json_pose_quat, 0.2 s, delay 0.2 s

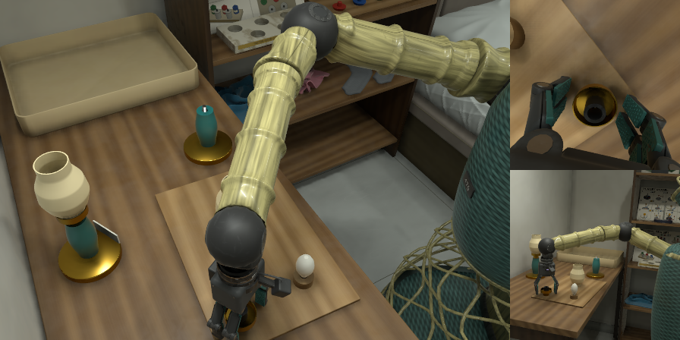R 666 318 832, 0 -1 -100, 47 88 -1, 81. Base. Camera 611 720 1597, 5 -71 -70, -100 -7 0
{"arm": {"position": [0.666, 0.318, 0.832], "rotation": [0.001, -0.241, -0.971, 0.004], "gripper": 0.081}, "base": [0.000, 0.000, 0.000]}

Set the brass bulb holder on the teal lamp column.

{"arm": {"position": [0.666, 0.318, 0.830], "rotation": [0.001, -0.241, -0.971, 0.003], "gripper": 0.041}}
